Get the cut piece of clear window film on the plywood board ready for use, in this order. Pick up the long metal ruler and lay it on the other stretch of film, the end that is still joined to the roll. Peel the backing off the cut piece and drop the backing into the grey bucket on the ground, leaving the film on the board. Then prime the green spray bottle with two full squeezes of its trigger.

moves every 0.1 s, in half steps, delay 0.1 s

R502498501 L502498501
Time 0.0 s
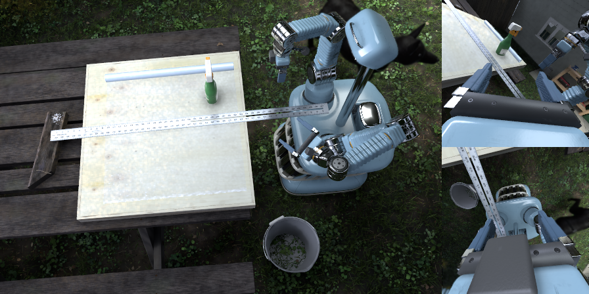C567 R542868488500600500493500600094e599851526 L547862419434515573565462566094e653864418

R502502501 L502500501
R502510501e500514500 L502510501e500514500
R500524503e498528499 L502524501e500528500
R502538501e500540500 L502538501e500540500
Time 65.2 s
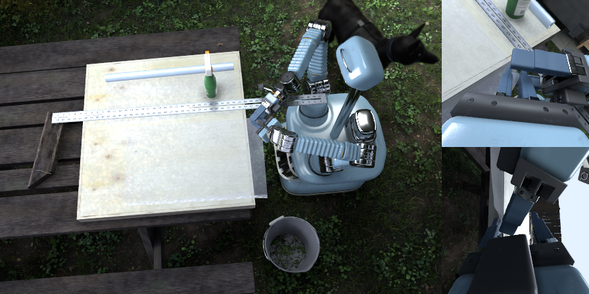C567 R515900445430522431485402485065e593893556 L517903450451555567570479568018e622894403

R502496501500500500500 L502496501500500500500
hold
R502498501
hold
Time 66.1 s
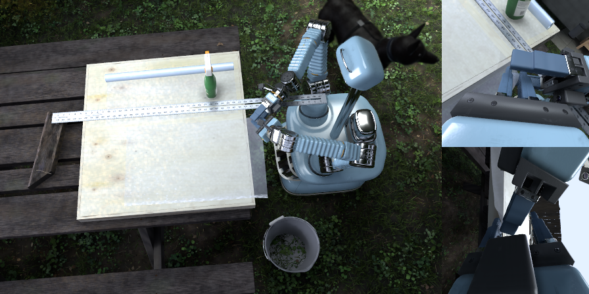C567 R515899445431522431485402484064e593893556 L517903450451555568570479568013e622894403

hold
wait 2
L502492501498500499500
L503484503
L503476503497500500500
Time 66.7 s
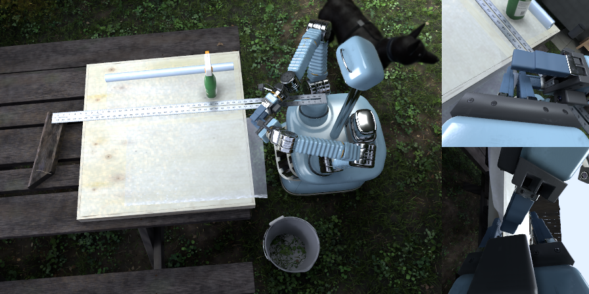C567 R515899445430522431485402485063e593893556 L517903449451555568570479568013e622894403

L505476504497500500500
L503482503
hold
hold
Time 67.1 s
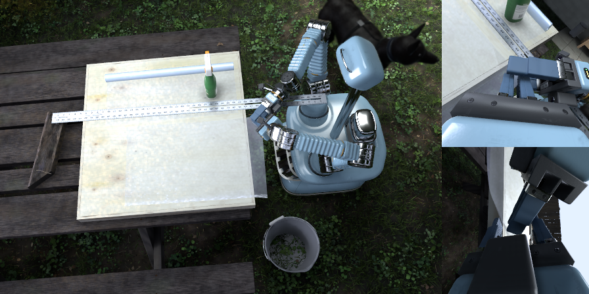C567 R515899446430522431485402485063e593893556 L517899450451556567570479568013e621893403

hold
R502494501500500500511 L508490497
R500490500500500500521 L513482490
R498486499 L514474483497500503500
R498486499500500500516 L511472481492500506507
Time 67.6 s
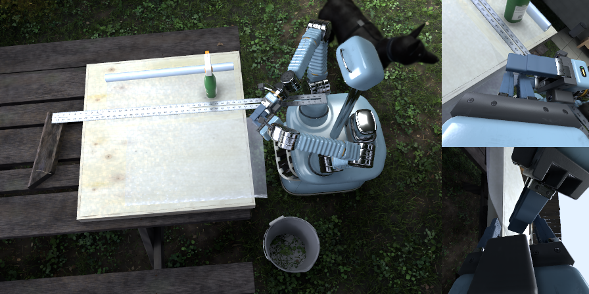C567 R515898445430522431485402485084e593893556 L519897449451556567570480568013e622893403

R498488499 L503470484484500515500
R498488499 L495472490479500521509
R498488499 L488474492478500523500
R497488497 L488478495480500520500
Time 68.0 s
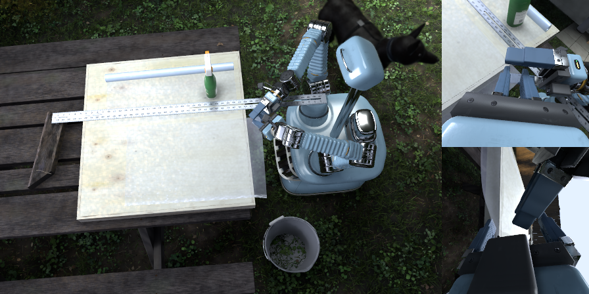C567 R514896445431522431485402485094e594893554 L519892445445558560571495570024e622893404

R497488495 L493482496487500515500
R495488493 L497488497491500511500
R497488495
R497490495
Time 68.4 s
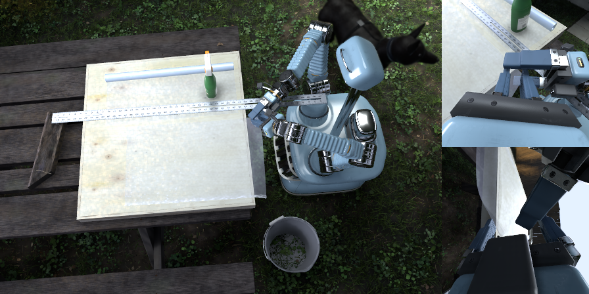C567 R513895444431522431485402485094e594892553 L517890445440557555571508570024e622893404

L502496501
hold
hold
hold
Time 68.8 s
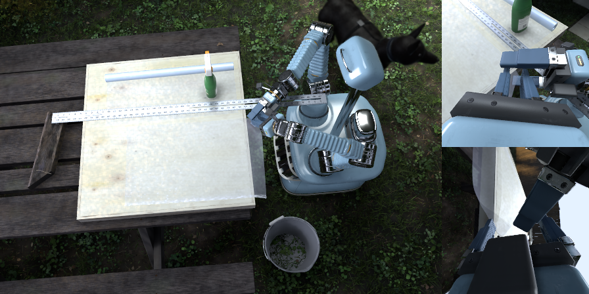C567 R513894443431522431485402485094e595892551 L517889444439557555571509570024e622893404

hold
L500498503499500502500
L498498506497500503500
L492500509495500506500
L490502512495500506500
L491500511495500506500
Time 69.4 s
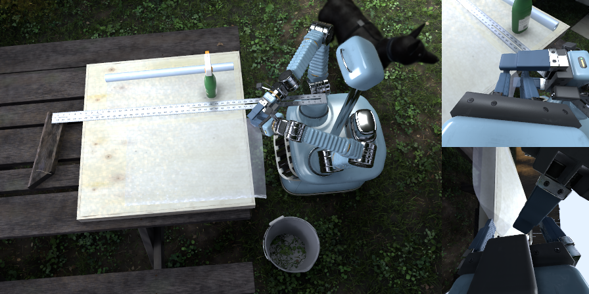C567 R513894443430522432484402485094e595892551 L515890446437557553571513569024e622893404

L495500509495500503500
hold
hold
hold
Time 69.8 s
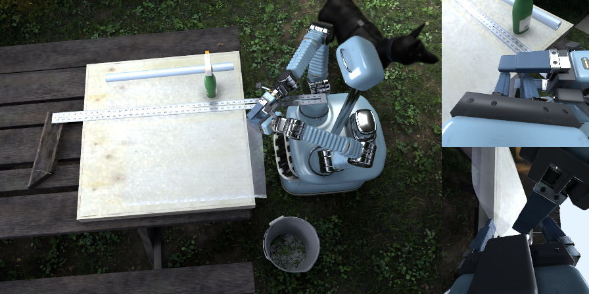C567 R512894444430522432484402485093e595892551 L514890446436557552570516570025e622893404

L504500501
L507504498
hold
hold
hold
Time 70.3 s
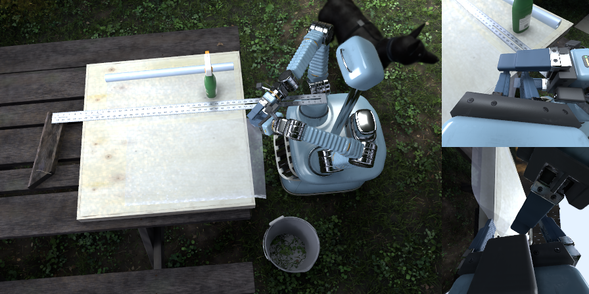C567 R513894443430522432484402485094e595892551 L515891446436557552570516569024e622893404

hold
L501496498
L500498497
hold
L500498500
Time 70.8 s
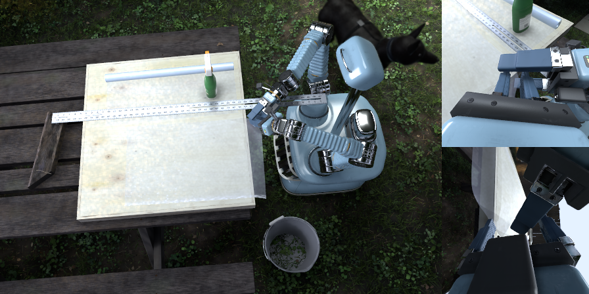C567 R513894443431522431485402485094e595892551 L515891446437557552571516569024e622893404

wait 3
L502498501
L503500503
L504502501
L504504501
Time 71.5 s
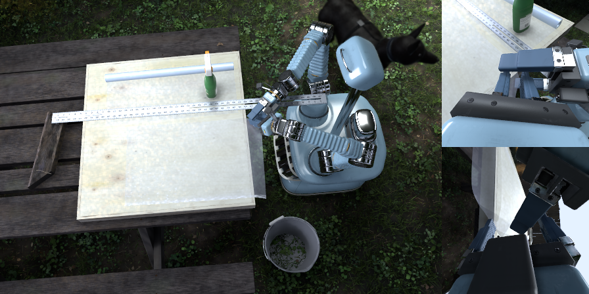C567 R513894443431522431485402485094e595892551 L515892446437557552571516569024e623893404

L502506501
L502506501
hold
hold
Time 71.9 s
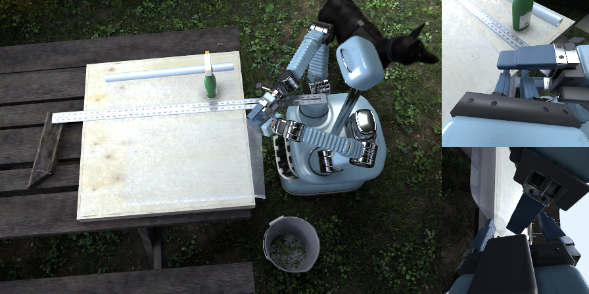C567 R513894443431522431485402485094e595892551 L515893446437557552571516569024e623893404

hold
L502490501
L502484501
L503484503
